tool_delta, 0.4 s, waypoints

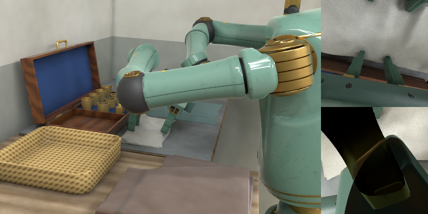R 39 391 1071, -36 93 7, 20 0 98, 42. L -63 397 1091, -11 99 3, -20 1 -98, 42. Base. Camera 411, 2 29 96, 100 -5 0

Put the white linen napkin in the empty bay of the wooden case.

R497500503 L500500502500499500500 B500500500
